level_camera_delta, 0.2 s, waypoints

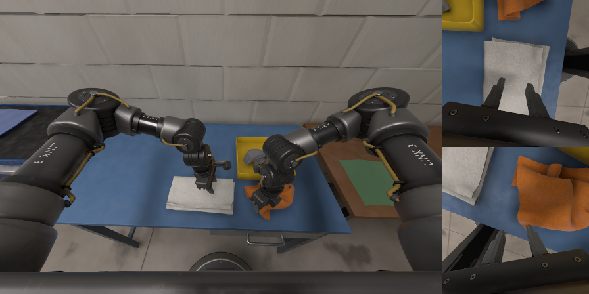R 160 584 216, -2 100 -8, 83 6 56, 40. L -35 573 296, 19 98 0, -21 4 -98, 40. Base. Head 0 48. Camera 1515, 0 74 67, 100 0 0

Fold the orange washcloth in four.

R532498502495525495500 L545495515501505494500 B500500500
